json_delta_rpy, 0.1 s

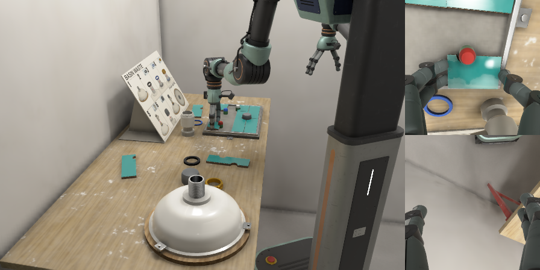R 432 -237 203, 0 0 -100, 0 100 0, 126, tips 0 -75 146, 12 74 147, -12 74 147. L 413 284 34, -9 4 -99, -87 48 10, 68, tips 0 45 146, 12 -40 146, -12 -40 146. Base. Camera -888 765 643, 86 -28 -43, -32 -95 -1

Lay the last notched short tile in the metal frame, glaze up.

{"left": {"position": {"x": 0.3, "y": -0.3, "z": -0.5}, "grip": 0.42}}
